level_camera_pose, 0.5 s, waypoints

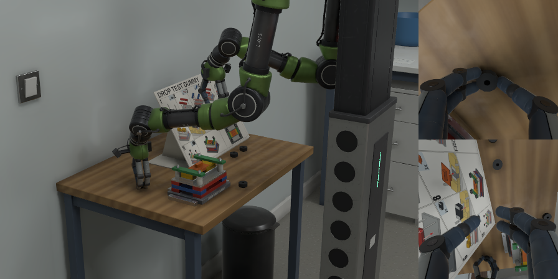R 11 637 2146, 0 100 -1, 78 0 -62, 22, tips 0 -20 146, 12 19 146, -12 19 147. L -223 829 1912, 2 100 -3, -38 3 92, 21, tips 0 20 144, 12 -18 146, -12 -19 146. Base. Camera 848, 0 34 94, 100 0 0
R503659786500600499578500438022t500500500i500500500m500500500 L444707728502600497462503592021t500500500i500500500m500500500 B500500500

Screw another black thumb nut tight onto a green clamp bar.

Ri500500499 L452699733502600497480503598004t500482493i500514495m500517495
